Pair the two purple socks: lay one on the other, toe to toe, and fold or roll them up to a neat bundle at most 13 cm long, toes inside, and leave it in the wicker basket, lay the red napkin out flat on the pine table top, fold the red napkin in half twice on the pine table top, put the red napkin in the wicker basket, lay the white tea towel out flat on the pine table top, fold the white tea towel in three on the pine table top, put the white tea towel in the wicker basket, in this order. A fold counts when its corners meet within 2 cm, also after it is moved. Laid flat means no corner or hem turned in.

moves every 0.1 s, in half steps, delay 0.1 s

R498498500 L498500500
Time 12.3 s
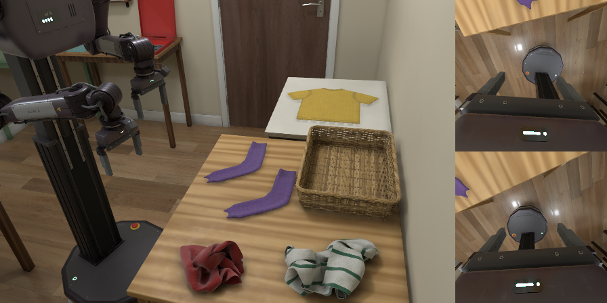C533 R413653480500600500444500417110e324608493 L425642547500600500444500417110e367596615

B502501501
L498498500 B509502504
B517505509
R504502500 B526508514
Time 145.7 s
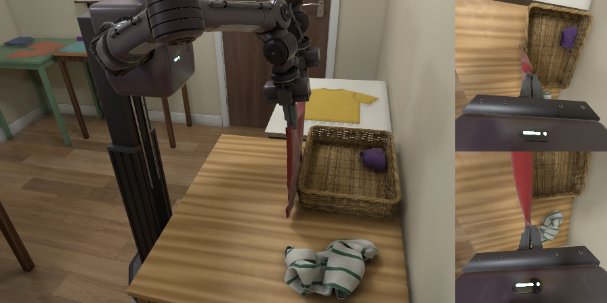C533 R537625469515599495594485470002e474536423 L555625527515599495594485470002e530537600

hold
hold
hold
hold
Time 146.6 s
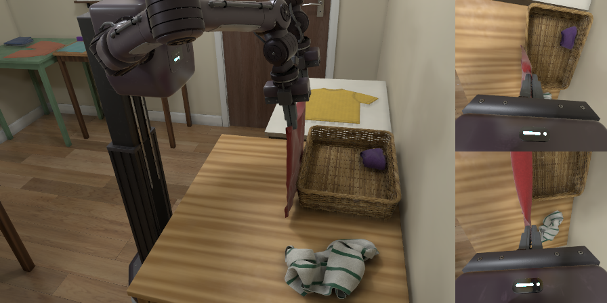C533 R537625469515599495594485470002e474536423 L555625527515599495594485470002e530537600

R479514506503500506500 L479514508503500506500
R471520509503502508500 L471520509503502510500
R465522512503502510500 L467522510503502510500
R463526512503500510500 L463526512503500510500
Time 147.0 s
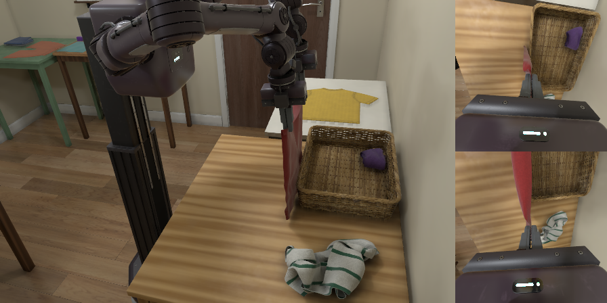C533 R533628470511599497594488469002e474537423 L552628528510599497595489469002e530538600

R461530512503500510500 L461530512503500510500
R457538513503500510500 L457538513503500510500
R455544515503500508500e508518499 L453546515503500508500
R449554515503500506500 L449554515
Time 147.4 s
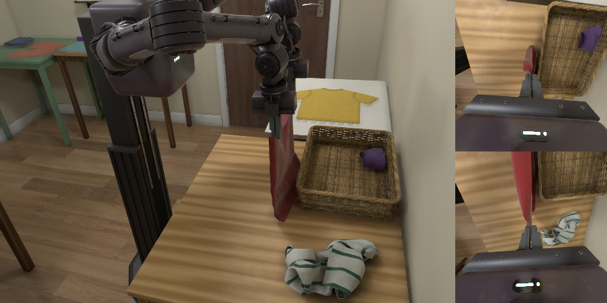C533 R525635472504600499595496469002e475541422 L543635531503600499595497469002e531541600

R446562518 L446562518500500502500
R442568518 L442568520500500502500
R442570518500500500500 L442568518
R440570518e514538502 L440570518e509534491
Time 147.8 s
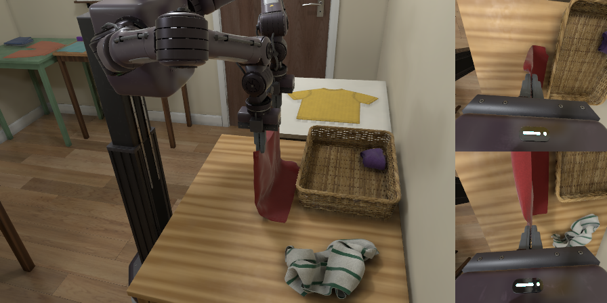C533 R514649476501600500595499469002e476548420 L532649534501600500595499469002e533548601

R440570520e517538508 L440570518
R442570518 L442570518500500502500
R442570518500500502500 L442570520
R440568518 L440568518
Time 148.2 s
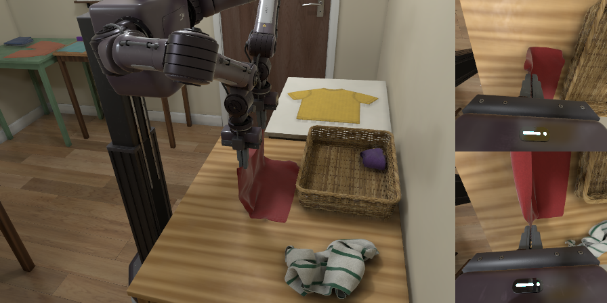C533 R501665480501600500595499469002e480557421 L519665538500600500595500469002e535557599

R442566518 L442566518
R442562518 L442562518
R442558518e498566502 L444558518e494568501
R444556518e492568503 L444556518e491574509
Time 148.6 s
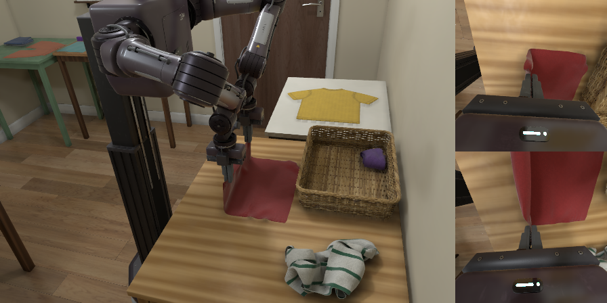C533 R488680484500600500595500469002e482569423 L507680542500600500595500469002e536569596

R444556518e486568501 L444556518e487574513
R446554518e482568502 L444554518e485564508
R445550516e474568501 L448550518e481560508
R451544513e472560499 L453544515e479556514
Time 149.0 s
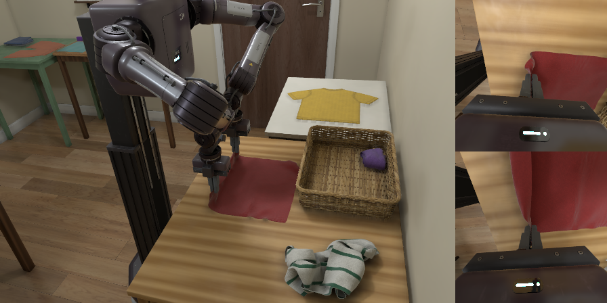C533 R476692488500600500595500469002e480585424 L494692546500600500595500469002e533585598

R459538512e476546501 L459538512e481544512
R469530511e476538501 L467528510e481536512
R475522509e474532497 L475522509e480532518
R483514506e481522496 L483516506e487522513
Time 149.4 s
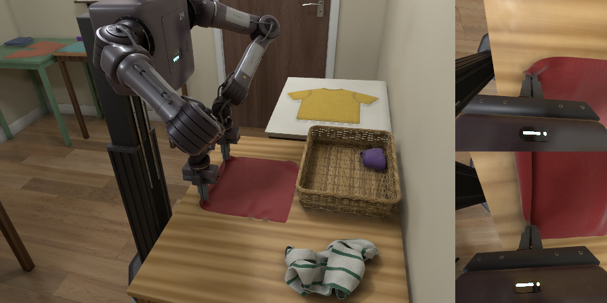C533 R467701491500600500595500469002e474596424 L485701549500600500595500469002e529595601

R488508503e492510499 L486508503
Re498502500
R496500500
L498500500
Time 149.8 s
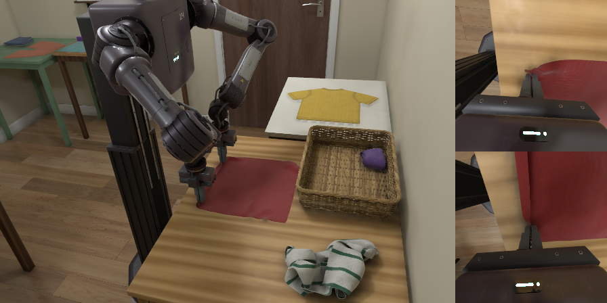C533 R464703492500600500595500469002e472599424 L483703550500600500595500469002e527598602

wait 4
L500500500
hold
hold
hold
R498500500500500500528 L498500500500500500528
hold
hold
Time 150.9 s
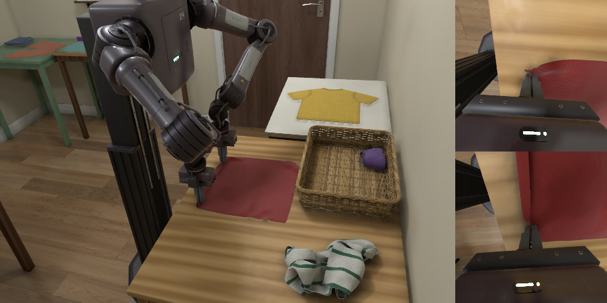C533 R464703492500600500595500469002e472599424 L483703550500600500595500469002e527598602

hold
hold
hold
hold
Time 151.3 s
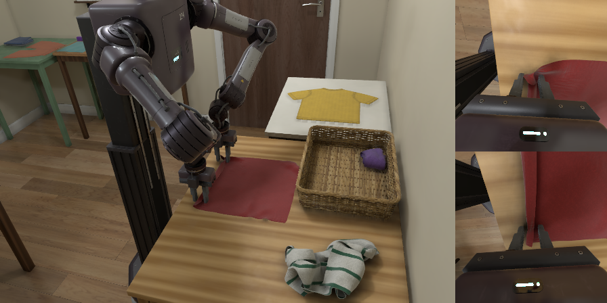C533 R464703492500600500595500469030e472599424 L483703550500600500595500469030e527598602

hold
R494496503 L494496503
R487490505 L487490505
R477488509 L477488507
